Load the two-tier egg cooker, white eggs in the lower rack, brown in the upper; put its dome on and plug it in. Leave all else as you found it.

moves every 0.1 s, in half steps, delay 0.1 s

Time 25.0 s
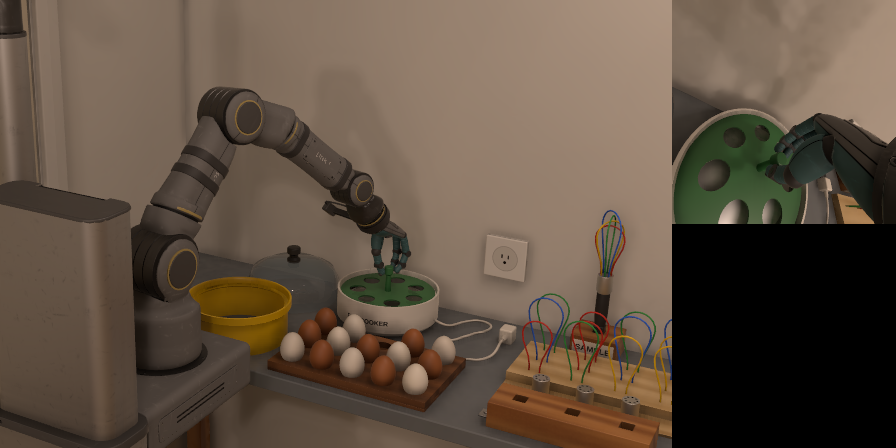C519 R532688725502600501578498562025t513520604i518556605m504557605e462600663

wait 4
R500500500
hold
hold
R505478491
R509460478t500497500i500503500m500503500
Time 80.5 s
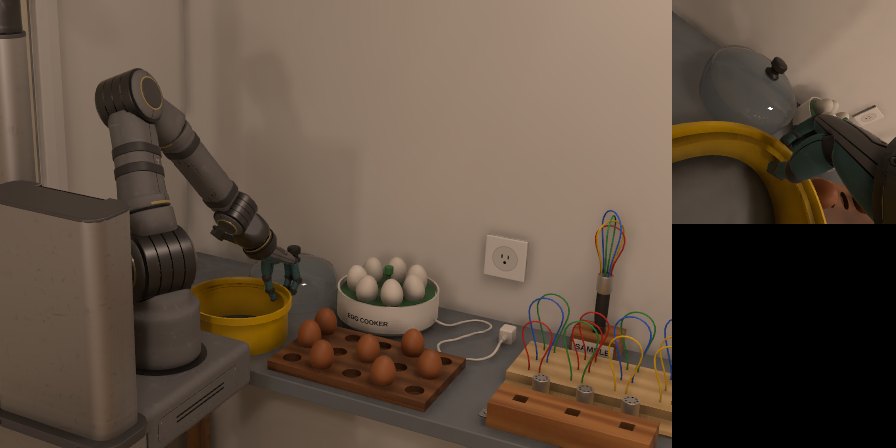C519 R479700716500600500579500561011t513528605i518552605m503550605e421595663

Rt500505500i500496500m500495500
Rt500505500i500496500m500495500
Rt500505500i500495500m500495500
Rt500501500i500495500m500499500
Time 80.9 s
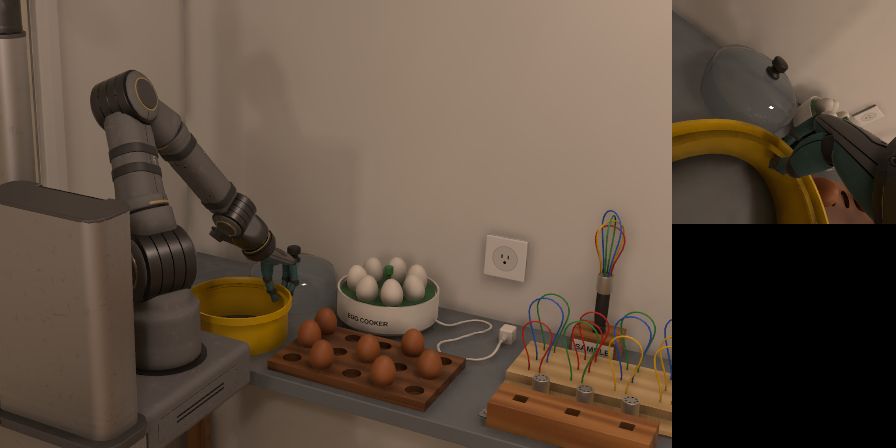C519 R479700716500600500579500561002t513532605i518548605m503546606e420596663

Rt500502499i500497500m500498499
Rt501517493i499491496m501494497
Rt504531484i499483491m501490494
Rt506539475i498477486m501486492
Rt506537476
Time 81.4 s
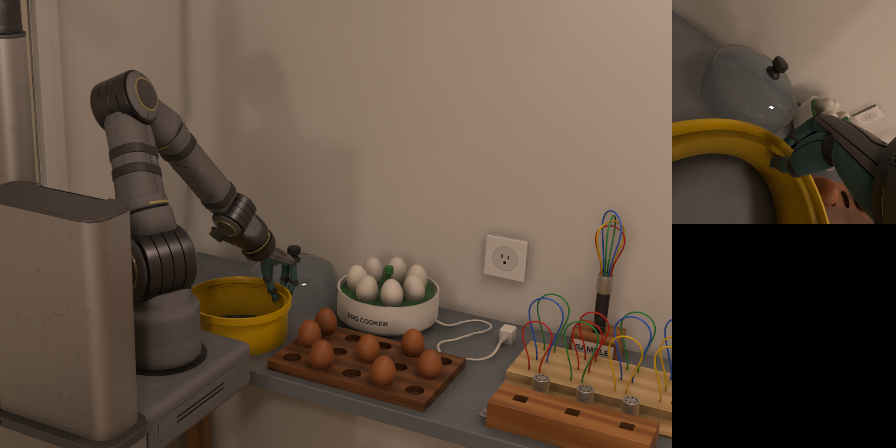C519 R479700716500600500579500561000t513535604i516544604m503545605e420596663

Rt506536477i500479488
R503496499
R503476499499500502500
R507446499
